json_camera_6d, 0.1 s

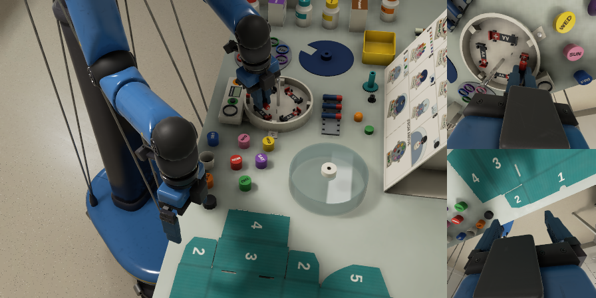R -72 130 1188, 5 66 75, -45 68 -58, 94. L 95 -122 1517, 14 61 78, -82 51 -26, 13. Base. Camera 1113, -5 -66 -75
{"right": {"position": [-0.072, 0.130, 1.188], "rotation": [0.893, 0.304, -0.333, -0.447, 0.684, -0.577], "gripper": 0.094}, "left": {"position": [0.095, -0.122, 1.517], "rotation": [0.560, 0.598, -0.573, -0.817, 0.514, -0.261], "gripper": 0.013}, "base": [0.000, 0.000, 0.000]}

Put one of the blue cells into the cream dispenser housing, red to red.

{"right": {"position": [-0.071, 0.130, 1.188], "rotation": [0.893, 0.304, -0.333, -0.447, 0.684, -0.577], "gripper": 0.094}, "left": {"position": [0.096, -0.117, 1.522], "rotation": [0.561, 0.598, -0.572, -0.817, 0.514, -0.262], "gripper": 0.008}, "base": [0.000, 0.000, 0.000]}
